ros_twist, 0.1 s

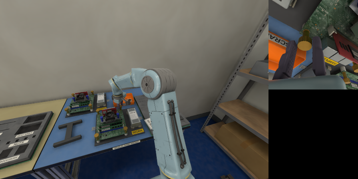R 565 119 48, 0 0 -100, -74 67 0, 30. Camera 26 160 527, 82 -23 -53, -28 -96 0

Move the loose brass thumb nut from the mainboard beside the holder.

twist: {linear: {x: 0.020, y: 0.014, z: 0.002}, angular: {x: 0.00, y: 0.00, z: -2.03}}
gripper: {position: 0.030}
